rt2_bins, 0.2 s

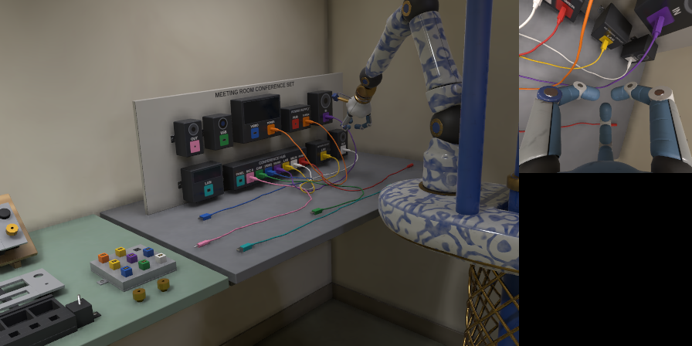R 569 -246 187, 56 -32 -76, -12 -94 31, 19, tips 0 -18 132, 15 9 133, -15 9 133. Base. Camera -556 1262 526, 71 -65 -26, -69 -73 -5

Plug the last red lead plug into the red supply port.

0 117 103 113 129 130 99 221 128 128 128 128 128 128 128 128 128 128 128 128
